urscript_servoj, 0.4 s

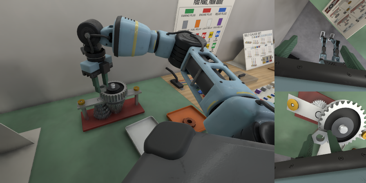R joints 129 53 -93 91 -82 98 -147, 533 -339 199, 1 0 -100, 8 -100 1, 35. L joints 5 144 44 95 141 -95 37, 426 261 398, 0 0 -100, 0 -100 0, 110. Torso joints 427. Base. Head -54 36. Camera 155 -71 492, 48 -65 -58, -81 -59 0
servoj([2.2556, 0.9292, -1.6215, 1.5841, -1.4249, 1.7180, -2.5646]) # right
rq_move(174) # right
servoj([0.0861, 2.5138, 0.7655, 1.6511, 2.4563, -1.6515, 0.6533]) # left
rq_move(0) # left
set_torso([0.427])
set_base([0.000, 0.000, 0.0000])
set_head([-0.9371, 0.6236])

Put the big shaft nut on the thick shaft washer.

servoj([2.2680, 1.0053, -1.6399, 1.5012, -1.4438, 1.7367, -2.8487]) # right
rq_move(254) # right
servoj([0.0846, 2.5114, 0.7637, 1.6536, 2.4545, -1.6498, 0.6525]) # left
set_head([-0.9356, 0.6238])
